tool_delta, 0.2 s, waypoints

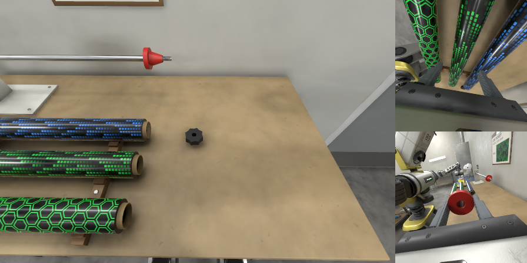R 346 158 207, -100 0 2, 2 0 100, 54. L -421 250 191, 46 89 -2, 0 3 100, 84. Base. Head 0 51. Camera 387, 0 78 63, 100 0 0

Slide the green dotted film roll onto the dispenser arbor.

R500500500500500500492 L509498514498503503500 B500500500 E500500
